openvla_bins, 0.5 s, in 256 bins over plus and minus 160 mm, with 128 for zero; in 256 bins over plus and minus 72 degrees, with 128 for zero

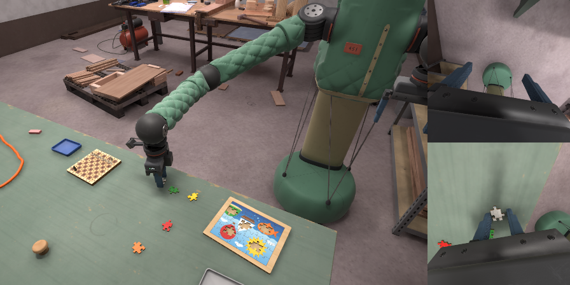R -174 122 838, 0 77 64, 8 -63 77, 34. L 524 -55 702, 0 77 63, -89 -28 35, 110. Camera 637, 0 -77 -63

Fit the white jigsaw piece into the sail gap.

128 128 128 128 128 128 75 128 128 128 128 128 128 255
